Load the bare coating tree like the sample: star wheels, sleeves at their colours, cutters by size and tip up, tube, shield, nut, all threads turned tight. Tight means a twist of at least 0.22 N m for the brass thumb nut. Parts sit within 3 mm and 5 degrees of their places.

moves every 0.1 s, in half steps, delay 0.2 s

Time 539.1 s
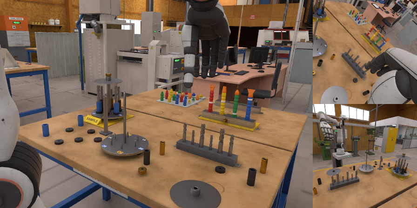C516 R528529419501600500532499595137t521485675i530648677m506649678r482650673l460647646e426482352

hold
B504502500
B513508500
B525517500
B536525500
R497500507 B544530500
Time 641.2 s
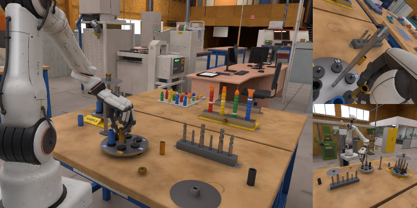C516 R466605504503600500600497502013t521548676i534583678m508581678r486561579l469559572e421483414

hold
R503500500
hold
hold
hold
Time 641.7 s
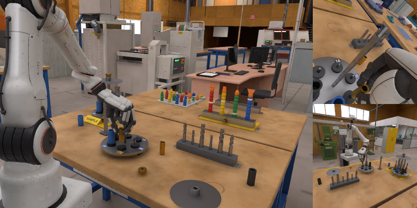C516 R466605504502600500600498502013t521548676i534583678m508581678r486561579l469559572e421483414

hold
R500500500
R499502502
R499504502
R498506499
R500508497
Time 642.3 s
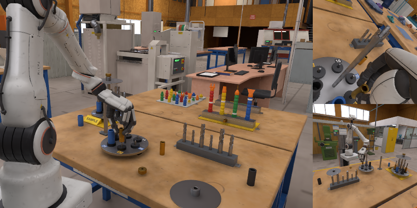C516 R466605505502600500600498502013t521548676i534583678m508581678r486561579l469559572e421483414

R501508498
R501508498
R501508498
R500508497
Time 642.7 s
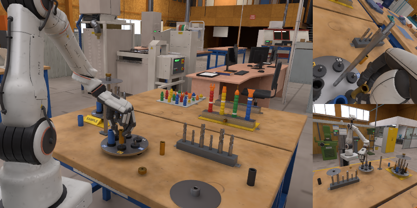C516 R466607505502600500600498502013t521548676i534583678m508581678r486561579l469559572e421483416

R501508498
R501508498t500517494m500494497
R501506498
R498506499
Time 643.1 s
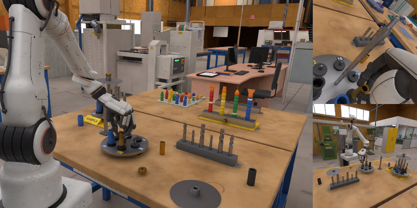C516 R466610505502600500600498502013t521548676i534583678m508581678r486561579l469559572e421483417

R498508499
hold
R501500498t502515495i498490496m500492497
hold
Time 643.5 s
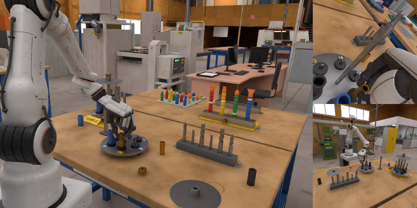C516 R466612505502600500600498502013t520549676i534583678m509582678r486561579l469559572e421484419

hold
hold
hold
hold
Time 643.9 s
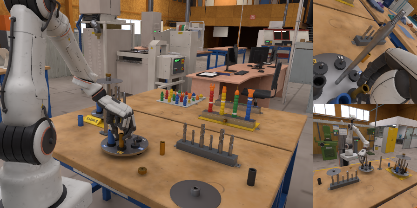C516 R466612505502600500600498502013t520548676i534582678m509582678r486561579l469559572e421484419

hold
R500498500t501510497i499495498m500496498
Rt500502500i500499500m500499500
R500496500t500499500i500501500m500501500
R500492497t500499500i500501500m500501500
R500478497t500498500i500502500m500502500
R498464499t500498500i500502500m500503500
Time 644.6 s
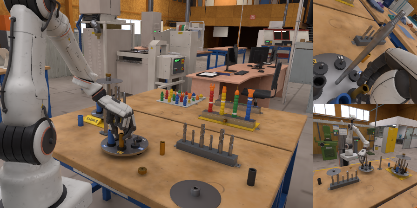C516 R466612505502600500600498502016t520547676i534584678m509583678r486561579l469559572e421484418

R490454500t501493500i500509500m500510500r500499502l501498503
R476452498500498500500t501488500i500513500m500514500r500499505l500499505
R448444504500496500500t501487500i500514500m500514500r500495507l501496506
R423440513499494502500t501493500r500498508l501498507
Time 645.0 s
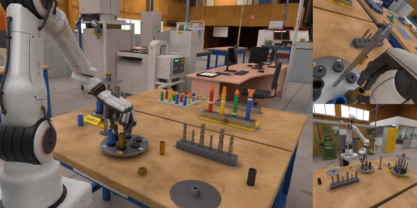C516 R465606505502600500600498502021t520544676i534586678m509586678r486561579l469559572e421483414

R407446530499490502500l501499506
R400460545500486503500r500501505
R403480561500484503500r500500503l500500503
R408494570498480503500r500500503
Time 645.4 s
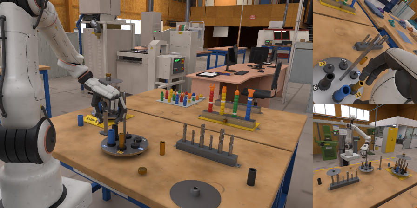C516 R450593508503600501600497507049t521532676i534601678m509602678r486557589l470555582e419482408

R412508578498478503500
R414514585500478503500r500500501
R420520590502478504500l501500500
R428522591502480504500
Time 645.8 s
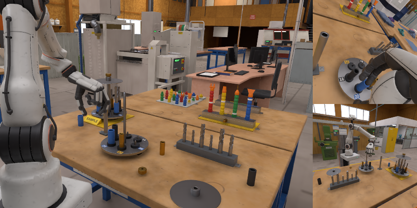C516 R429590523503600500598498520049t521532676i534602678m509602678r486558593l469555584e415484419

R435526594502482504500
R440528601502484504500
R450532604503486502500
R458534607503488502500
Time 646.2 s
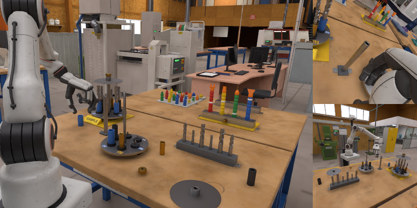C516 R412595543502600499594499535049t522532676i534602678m509602678r486558593l470555585e408490435

R467536609
R474538610503496502500
R476542607
R478542598504498501500
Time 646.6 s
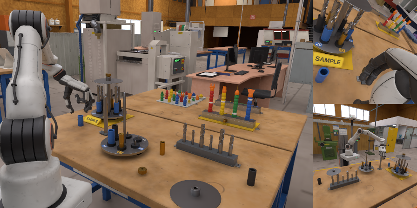C516 R402603566501600499591500542049t522532676i534602678m509602678r486558593l470555585e402503454

R480538579504496501500
R485530554
R493514528
hold
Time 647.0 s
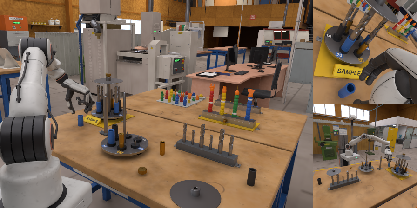C516 R397612587501600498590500543049t522532676i534602678m509602678r486558593l470555585e397523471

R503498500
R503498500
hold
R501500498t500501500i499498500m500497500
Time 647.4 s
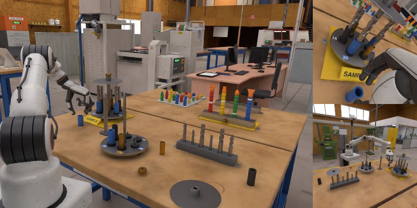C516 R396614590500600500590500544049t522532676i534602678m509602678r486558593l470555585e397528474

R502504497t500504500i499495500m500494500
R502512497i500495500
R504526498t500504500i500495500m500494500
R501536498t500503500i500495500m500494500
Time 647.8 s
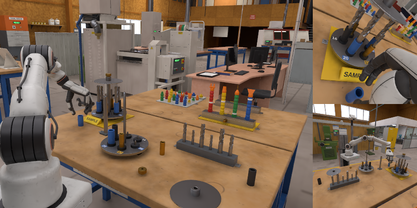C516 R396614591500600500590500544045t522533676i533599678m509599678r486558593l470555585e397528474

R501532498t500503500i500495500m500494500
R501520498t500503500i500495500m500494500
R502508497t499503500i500495500m500494500
Rt499503500i500495500m500494500
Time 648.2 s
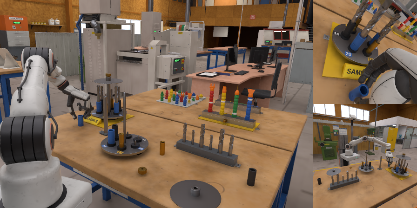C516 R396621591500600500590500544033t522537676i534593678m509591678r486558593l470555585e396530475

Rt500504500i500495500m500499499
Rt500499500i500495500
Ri500495500
Rt500506499i500497499m500496499
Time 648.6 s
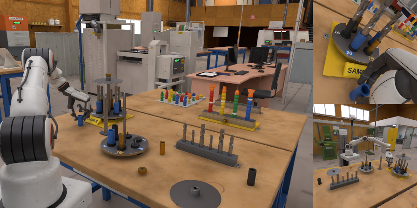C516 R396622591500600500590500544025t521540677i534587678m509586679r486558593l470555585e397531475

Rt501514497i499496498m500493498r500500496l500500496
R500498497t501511498i499498499m500495499l501500496
Rt501511498i499497499r500500496l501501496
R501496496t501512497i499495498m499494498r500500496l501501496
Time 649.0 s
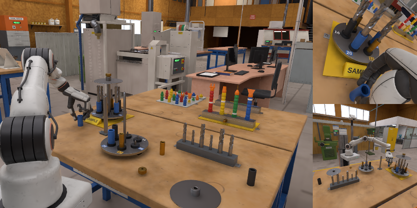C516 R396622591500600500590500544023t521541676i534584678m509585677r486558592l470555584e396531475

Rt501513497i499494498r499500496
Rt501514496i499493498m499492497r499501496l500501497
Rt501515496m500492497r500501496l500501497
Rr500501496l500501497
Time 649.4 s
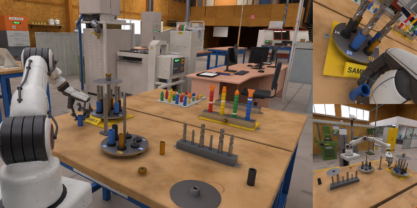C516 R396622591500600500590500544022t521542676i534585678m509585678r486557586l470556578e396530475

R502488497t501515496r500501496l500501497
R502470497t501516496i498492498
R513444493t501517496i498492497m500491496r499502498l500501498
R534418486t502519495i498491497m499490496l500501499
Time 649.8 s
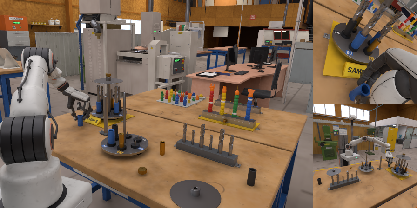C516 R396622591500600500590500544022t521542676i534585678m509585678r486558582l470558575e396530475

R556406481r499502499
R573402476
R579410471500498500500r500501499
R586414469498496499500
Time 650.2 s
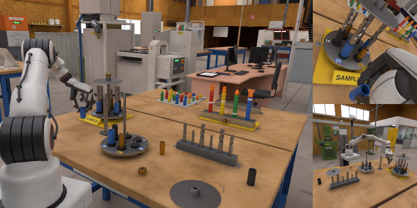C516 R401609589500600501590499544022t521542676i533584678m509585678r485560580l469559572e400521470

R592418466498494499500
R596424467500492500500
R601430463500486500500
R602440462498476499500
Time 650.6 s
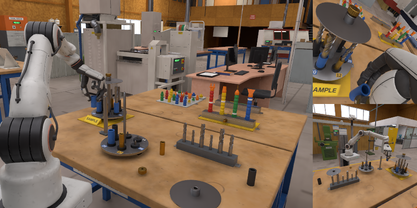C516 R421589582500600500588499547021t522542676i533585678m508584678r486561579l469559572e409507460

R602456456500466497500
R604474450501456498500
R600490442502452501500
R595500435502454501500
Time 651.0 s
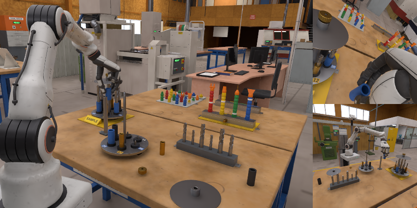C516 R443576575501600500579499562021t522542676i533585678m508584678r486561579l469559572e419496447

R593504429503460500500
R590502423503468500500
R589502418500472500500
R582506414500476500500t500519495m500490496
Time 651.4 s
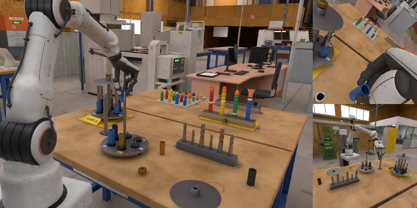C516 R464576561501600501553499585021t522542676i533585678m508584678r486561579l469559572e427488432

R578514406500478500500
R564524400500480500500
R547538399500482500500
R522558399499482502500
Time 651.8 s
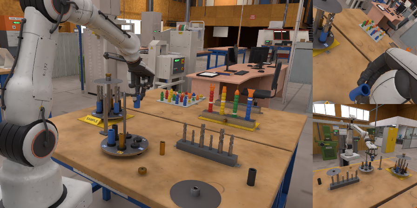C516 R483578543501600502536498593021t521542676i533584678m509584678r486561579l469559572e430485420

R499572405499482502500
R477580417500484500500
R463578434500488500500
R465562454497492500500
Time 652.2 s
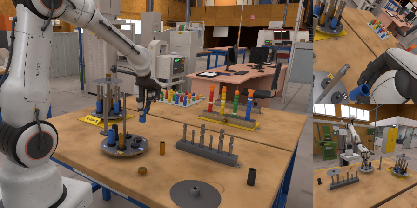C516 R489590521500600503523497597021t521542676i533584678m509585678r486561579l469559572e429483412

R474540472497494500500
R486518486
hold
hold
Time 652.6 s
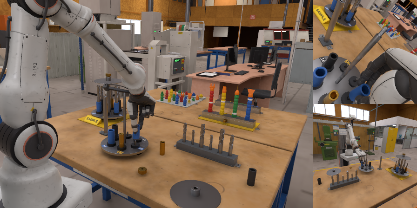C516 R483604511501600503516497599021t521542677i533584678m509585678r486561579l469559572e428482409

hold
hold
hold
R499498502
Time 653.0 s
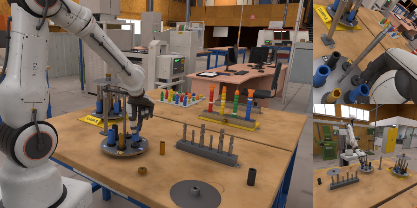C516 R482605510500600503516497599021t521542677i533585678m509584678r486561579l469559572e428482409

hold
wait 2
R500498500
R502500501
R502502504
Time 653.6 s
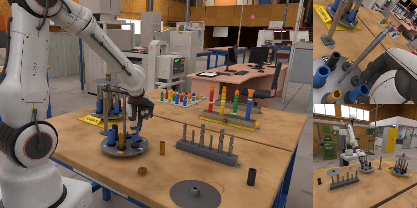C516 R482605511500600502515498599021t521542677i533585678m509584678r486561579l469559572e428483410

R502504501
R500506500
R500508497
R498508499t502519495m500489495
